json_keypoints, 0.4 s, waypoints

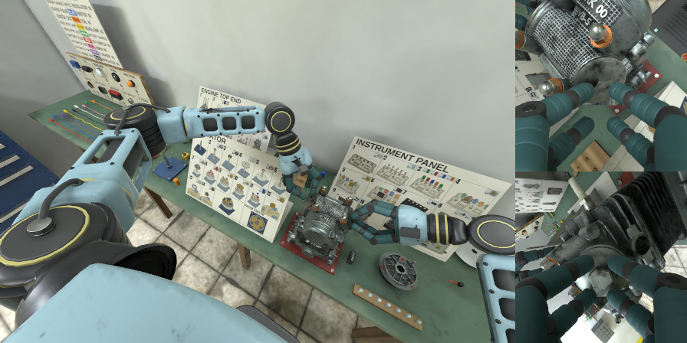R 453 -60 1013, -2 84 -54, -54 -47 -70, 11, tips 18 -14 131, 19 14 131, -19 13 131, -19 -12 131. L 464 93 1021, -4 -49 -87, -70 63 -32, 12, tips 19 14 131, 19 -14 131, -19 -14 131, -19 14 131. Base. Head 31 49. Camera 122 41 1464, 56 34 -75, 52 -85 0
{"right": {"points": [455.9, -161.1, 1078.4, 461.4, -52.9, 1024.4, 444.4, -67.5, 1002.5], "thumb": [18.4, -13.7, 130.7], "index": [18.6, 13.8, 130.8], "middle": [-18.6, 13.3, 131.1], "ring": [-18.6, -12.4, 130.9]}, "left": {"points": [468.8, 151.9, 1125.8, 452.4, 103.2, 1016.2, 474.8, 83.1, 1026.5], "thumb": [18.9, 14.3, 131.4], "index": [18.6, -13.8, 131.0], "middle": [-18.6, -14.3, 130.9], "ring": [-18.6, 13.5, 131.2]}, "base": [0.0, 0.0, 0.000], "head": [0.548, 0.850]}

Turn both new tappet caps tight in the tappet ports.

{"right": {"points": [455.1, -162.0, 1079.2, 446.1, -53.4, 1026.6, 458.3, -68.9, 1001.9], "thumb": [18.9, -13.4, 131.1], "index": [18.6, 13.7, 130.8], "middle": [-18.6, 13.3, 131.6], "ring": [-18.6, -13.4, 130.9]}, "left": {"points": [457.0, 144.6, 1125.4, 441.4, 95.8, 1015.8, 463.8, 75.7, 1026.1], "thumb": [18.9, 14.5, 130.6], "index": [18.6, -13.7, 130.9], "middle": [-18.6, -14.4, 130.9], "ring": [-18.6, 13.5, 130.8]}, "base": [0.0, -0.1, 0.000]}
